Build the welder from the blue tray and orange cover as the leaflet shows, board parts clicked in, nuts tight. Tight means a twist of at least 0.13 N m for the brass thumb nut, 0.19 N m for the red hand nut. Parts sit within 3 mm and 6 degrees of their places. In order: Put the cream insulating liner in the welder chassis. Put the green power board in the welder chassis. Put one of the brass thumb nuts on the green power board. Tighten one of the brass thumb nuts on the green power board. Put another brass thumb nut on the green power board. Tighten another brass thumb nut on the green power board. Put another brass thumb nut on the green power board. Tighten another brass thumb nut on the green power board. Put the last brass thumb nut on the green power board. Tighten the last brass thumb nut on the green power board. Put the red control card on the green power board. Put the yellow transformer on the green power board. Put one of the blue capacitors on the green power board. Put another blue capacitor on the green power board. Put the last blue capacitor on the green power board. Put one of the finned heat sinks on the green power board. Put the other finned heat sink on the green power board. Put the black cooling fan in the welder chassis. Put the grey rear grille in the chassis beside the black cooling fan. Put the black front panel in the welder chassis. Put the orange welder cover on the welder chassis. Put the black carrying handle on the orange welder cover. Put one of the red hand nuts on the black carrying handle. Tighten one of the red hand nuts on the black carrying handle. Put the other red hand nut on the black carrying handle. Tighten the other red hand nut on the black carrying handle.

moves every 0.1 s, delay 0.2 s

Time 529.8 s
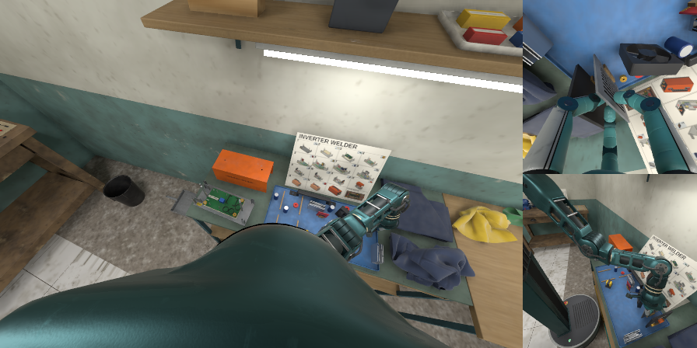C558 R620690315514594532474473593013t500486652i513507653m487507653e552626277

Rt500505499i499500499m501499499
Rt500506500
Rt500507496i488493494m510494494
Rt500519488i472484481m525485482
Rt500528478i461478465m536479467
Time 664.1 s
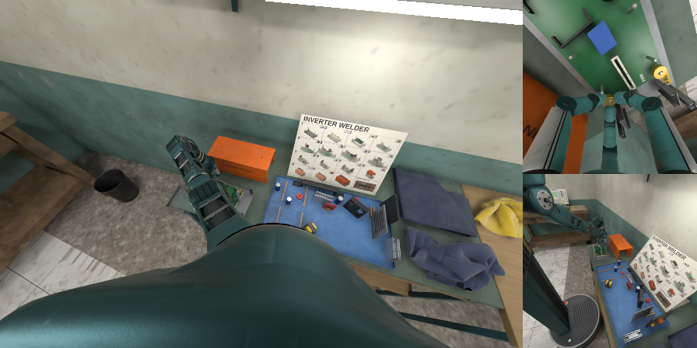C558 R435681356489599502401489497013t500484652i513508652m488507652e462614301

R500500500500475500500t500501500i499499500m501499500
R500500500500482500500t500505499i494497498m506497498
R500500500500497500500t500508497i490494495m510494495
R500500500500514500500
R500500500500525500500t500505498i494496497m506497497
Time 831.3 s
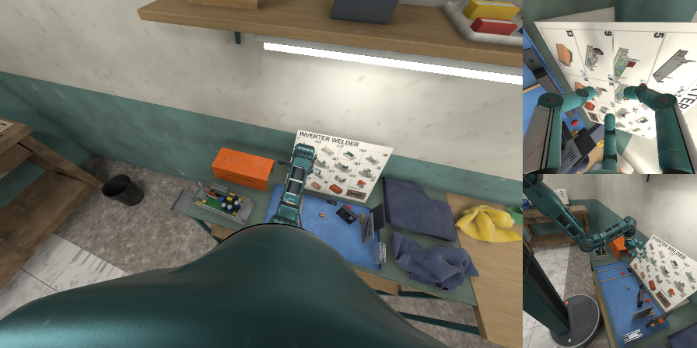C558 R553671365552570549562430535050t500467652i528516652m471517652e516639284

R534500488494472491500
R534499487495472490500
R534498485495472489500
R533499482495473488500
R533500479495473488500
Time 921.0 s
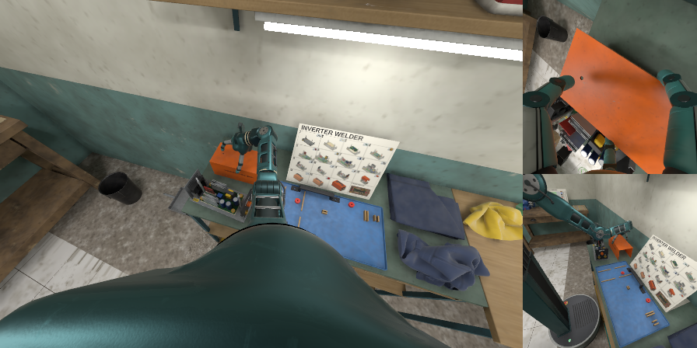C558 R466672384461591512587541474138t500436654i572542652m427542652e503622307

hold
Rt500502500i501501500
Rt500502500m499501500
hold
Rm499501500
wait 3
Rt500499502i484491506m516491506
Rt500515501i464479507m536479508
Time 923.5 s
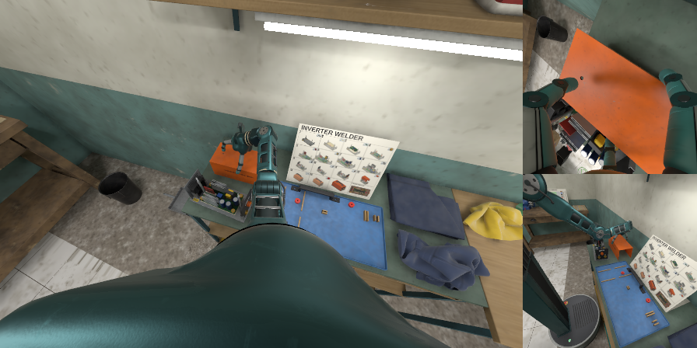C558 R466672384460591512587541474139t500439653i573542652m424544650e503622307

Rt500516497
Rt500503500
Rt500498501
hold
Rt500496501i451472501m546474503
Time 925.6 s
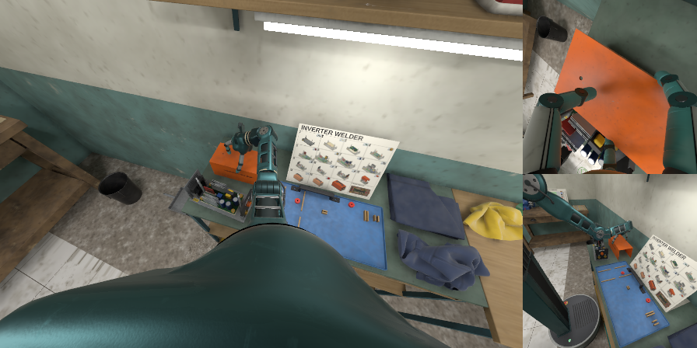C558 R466672384461591512587541474114t500468651i570540653m428542651e503623306

R501447499t500505499i447470500m549471503
R499445497i447469500m550471502
R496448492
R489455482
R483464470500501499500t500499500i448470500m548472502
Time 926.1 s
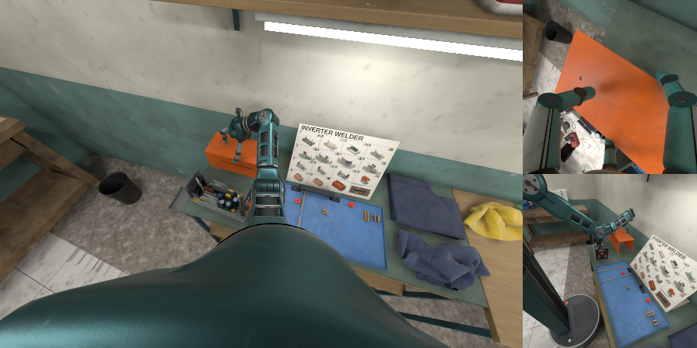C558 R466652384460591512587542474115t500466652i569540653m428542651e503621308

R478477460499502499500t500497500i450471501m546473503
R476486455499503500500t500496501i452472502m545474504
R475491454500503500500t500498500i450471501m546473503
R475493455500502500500t500502500i447470500m549472503
R475493455499502500500t500504499i447469500m550471502
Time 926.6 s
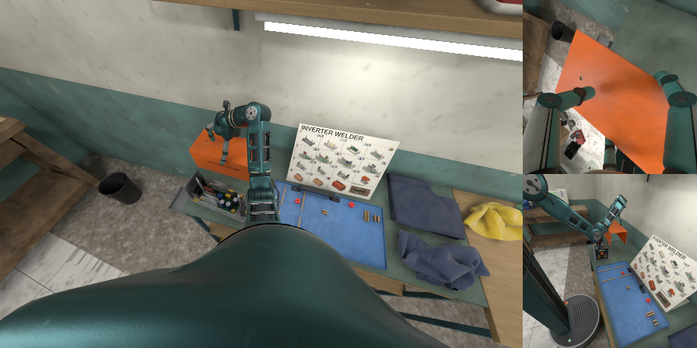C558 R458633369461591513587541471115t500466652i569540653m428542651e498628301

R476495457499502499500
R481505466t500501500
R488515478500501500500t500499500
R495519490i448470501m548472503
R499516497t500498501i449471501m547473503
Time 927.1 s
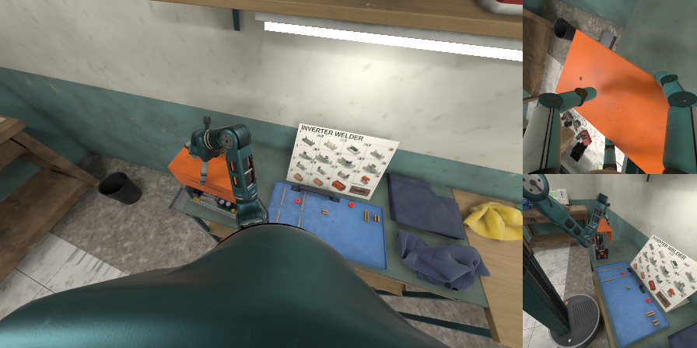C558 R444632344462591516585541467114t500468651i569540653m428542651e492637287

R501508500t500499500i448470500m549472502
Rt500501500i447469500m550471502
R501498499
hold
hold
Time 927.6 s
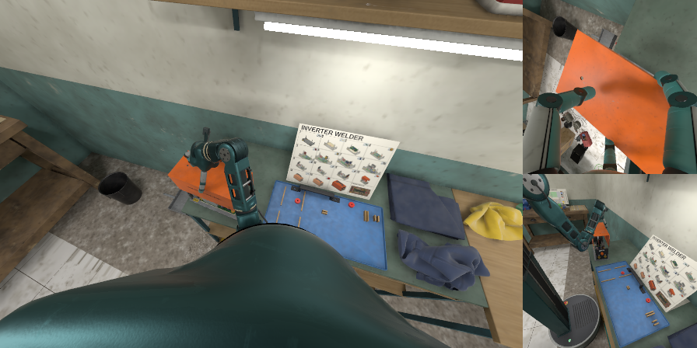C558 R442639341461591516584542466115t500467652i569540653m428542651e492641280

Rt500499500i448470500m549472502
Ri449471501m548472503
Rt500498500i450471501m547473503
hold
Rt500501500i447470500m550471502
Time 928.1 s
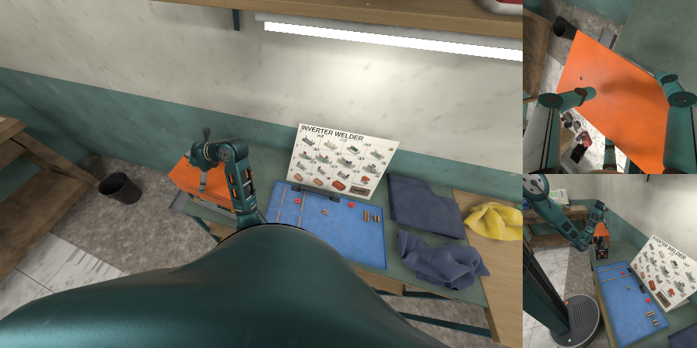C558 R442639341461591516584542466114t500467651i569540653m428542651e492641281

Ri447469500
hold
hold
hold
Rt500499500i448470500m549472502
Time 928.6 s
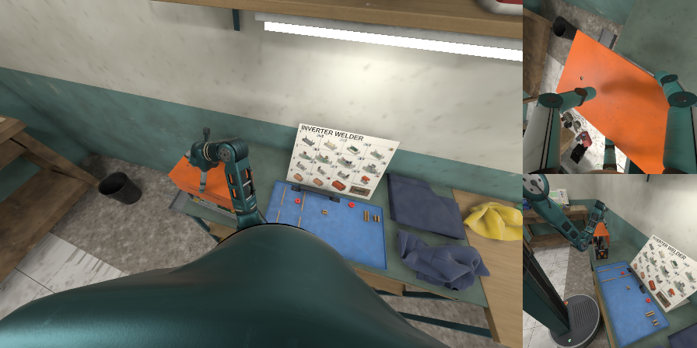C558 R442639341461591516584542466114t500468651i569540653m428542651e492641281

Ri449470501m548472503
Rt500498500i449471501m547473503
Rt500499500i448470500m549472502
Rt500501500i447469500m550471502
Rt500502500
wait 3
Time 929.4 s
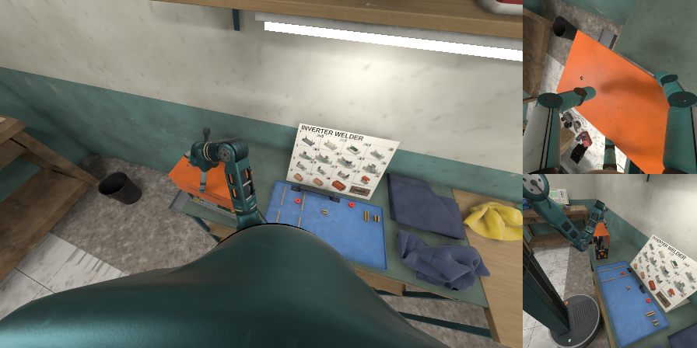C558 R442639341461591516584542466115t500467652i569540653m428542651e492641281

R503504499500500500500t500498500i449470500m548472502
R504511499500501501500i450471501m547473503
R503514499t500497500i451472501m546474503
R501514499t500501500i448470500m548472503
R501515499i447469500m550471502
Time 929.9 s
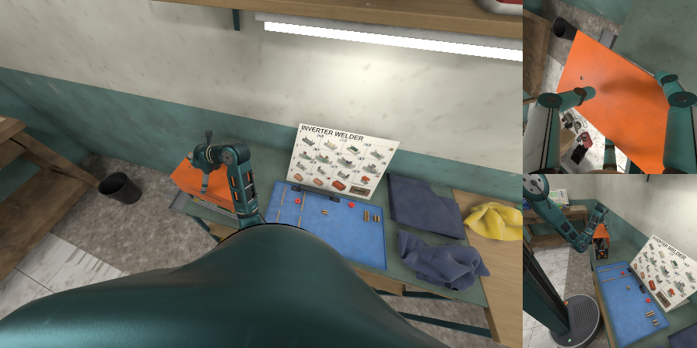C558 R443643341460590516583543466115t500466652i570540653m428542651e493642278

R501515499t500503500
R501514499
R501514499
R501515499t500498500i449470500m548472502
R501515499t500496500i451472501m546474503
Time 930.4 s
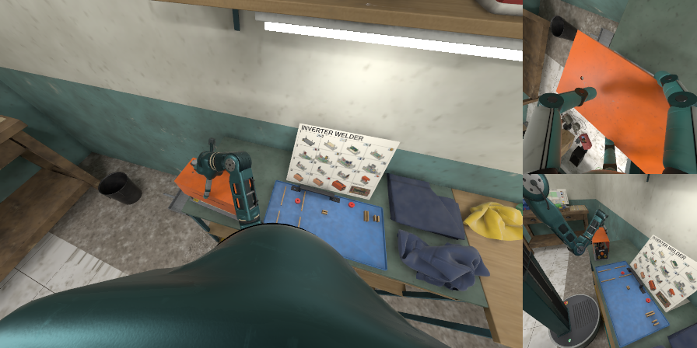C558 R443652341460590516583543466114t500468652i569540653m428542651e495644273

R501513499t500495501i453473502m544475504
R501510499t500499500i450471501m547473503
R501505499t500503500i447470500m549471503
Rt500504499i447469500m550471502
hold
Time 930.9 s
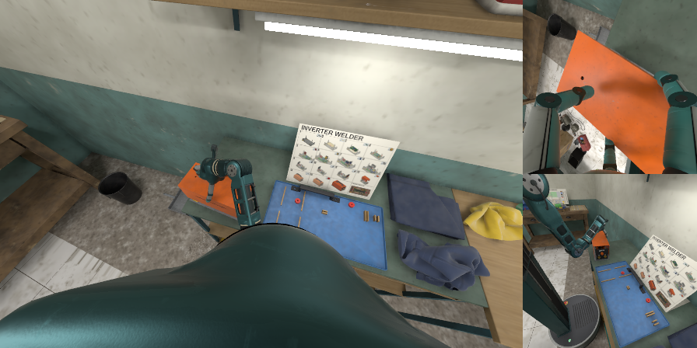C558 R444661341460590516583543466116t500465652i570540653m428542651e496646268

hold
Rt500499500m549472502
Ri448470500
hold
Rt500501500i447469500m550471502
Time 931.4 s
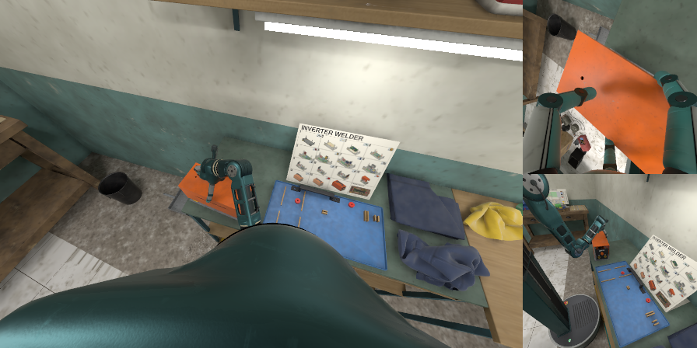C558 R444661341460590516583543466114t500468651i569540653m428542651e496646268

hold
hold
hold
hold
Rt500499500i447470500m549472502
Ri448470500
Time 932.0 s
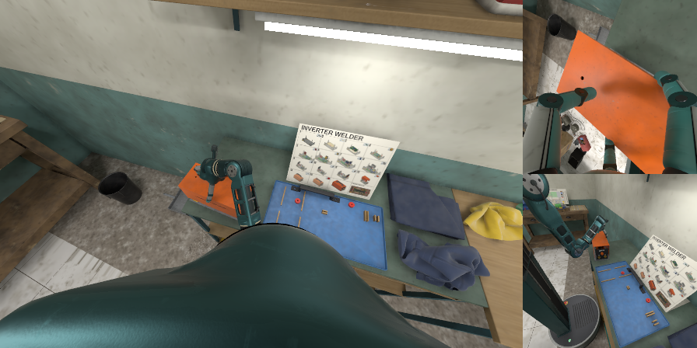C558 R444661341460590516583543466114t500468651i569540653m428542651e496646268

hold
Ri447469500m550471502
Rt500501500
hold
hold
hold
Rt500499500
Ri448470500m549472502
hold
Ri447469500m550471502
Rt500501500
hold
hold
hold
Rt500499500
Ri448470500m549472502
hold
Ri447470500
Rt500501500i447469500m550471502
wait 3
Rt500499500
Ri448470500m549472502
hold
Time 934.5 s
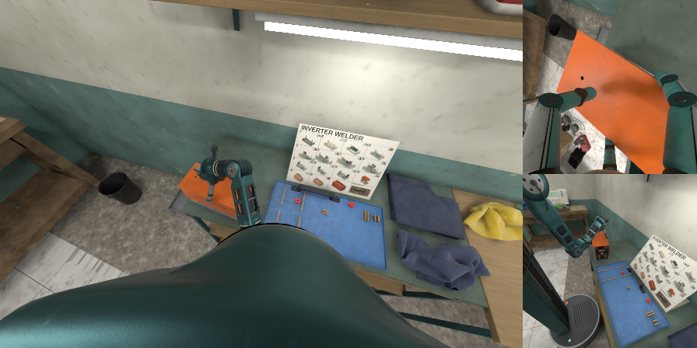C558 R444661341460590516583543466114t500468651i569540653m428542651e496646268

Ri447470500
Rt500501500i447469500m550471502
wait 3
Rt500499500
Ri448470500m549472502
hold
Ri447470500
Rt500501500i447469500m550471502
hold
R500499500501500500500
R500500500
R500502499t500499500
R501502499i448470500m549472502
R501502499500499500500
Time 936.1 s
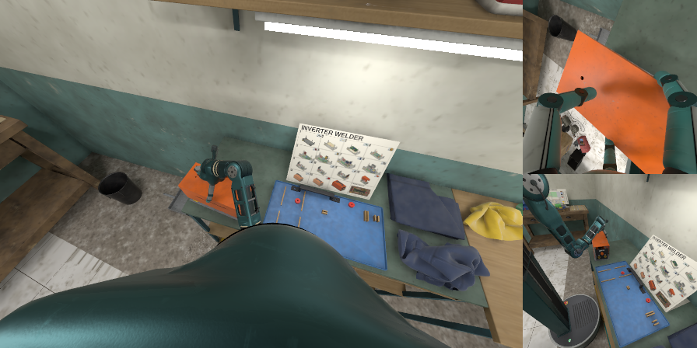C558 R443662342459590517583544466114t500468651i569540653m428542651e496646268

R501502500i447469500m550471502
R501503500t500501500
R501503499
R501502499
R501502499
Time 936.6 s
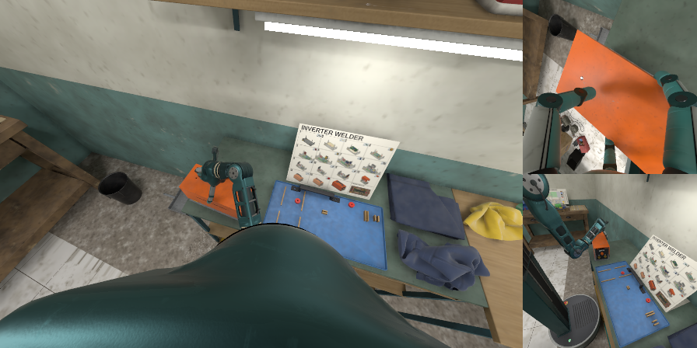C558 R443664342459589517583545467114t500467651i569540653m428542651e497646267

R501502499t500499500
R501503499i448470500m549472502
R501503500
R501503500i447470500
R501502499t500501500i447469500m550471502
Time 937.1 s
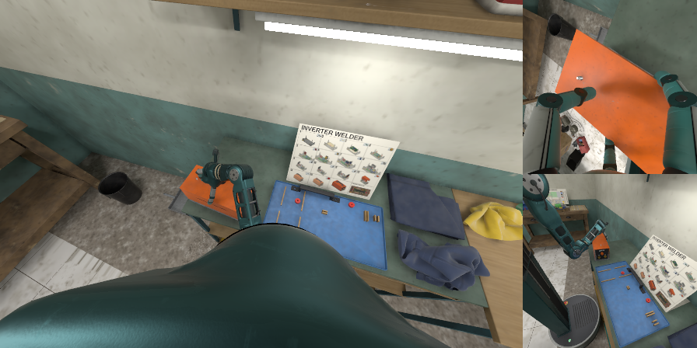C558 R443667341459589517583545467114t500467651i569540653m428542651e497646266

R501502499
R500501499
R501500499
Rt500499500
Ri448470500m549472502
hold
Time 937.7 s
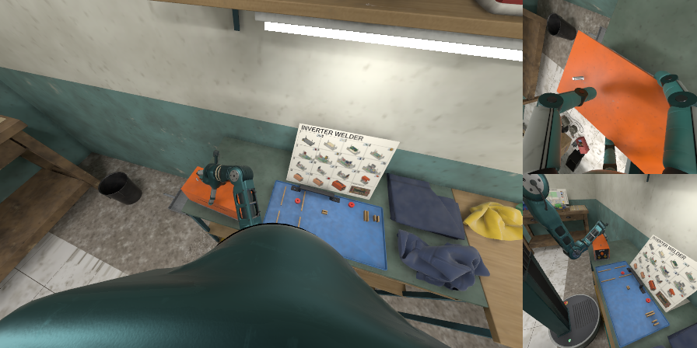C558 R443669342459590517583545467114t500467651i569540653m428542651e497647265

Ri447470500
Rm550471502
Rt500501500i447469500
Rt500490503i458476503m540477505
Rt500464503i485491503m515491504
Rt500445497i508504496m495503497
Rt500453493i512507493m491505495
Rt500472492i513507493m490506495
Rt500491496
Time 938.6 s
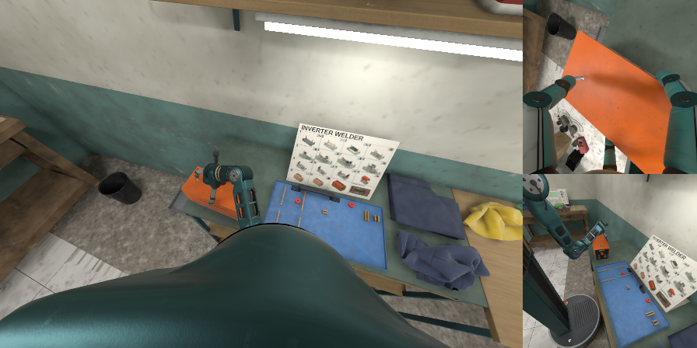C558 R443669342459590517583544467147t500424653i573542652m425543650e497647265

R500500500t500496498i503502498m498501499
Ri499500500
hold
hold
hold
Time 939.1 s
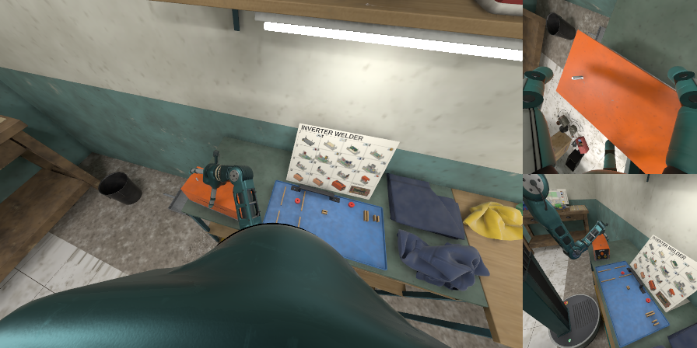C558 R444669342459590517583544467148t500406647i582547646m418547647e497647265

hold
hold
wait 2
R500484500
R502468500t500503502i498499501m502499502
R509460501500500499500t500509505i494496505m507496505
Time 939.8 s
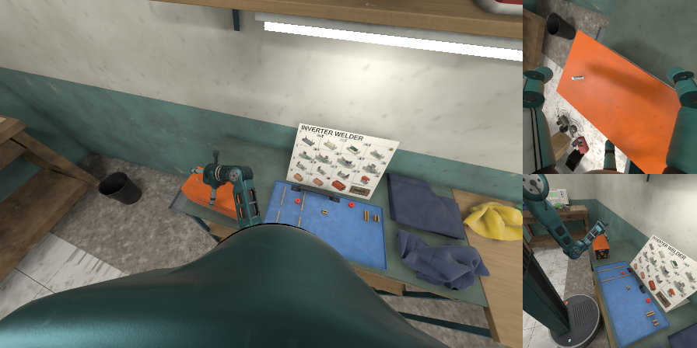C558 R444668341459590517583544467148t500406647i582547646m418547647e497647265

R519461502499500498500t500512506i491495506m511494506
R534475503499499496500t500510504i491495505m512493504
R546492504498499494500t500507502i490494503m510494502
R551500504497499493500t500504500i491495501m509495500
R552502504497499493500t500503500i489494500m510494500
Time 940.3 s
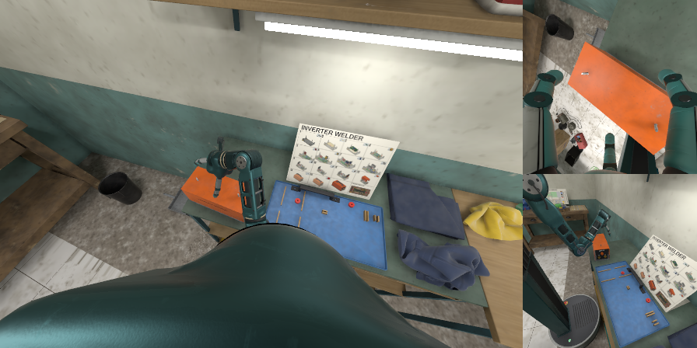C558 R452651342462591517585541467148t500417652i574543652m428542652e498644274

R552504504497499493500t500505500i490494500m510494500
R551504504498499493500t500509500i490494500m511494500
R551503504500499494500t500510500i490494500m511494500
R552503504503499494500t500509500i490494500m511494500
R552503504506499493500t500508500i490494500m511494500
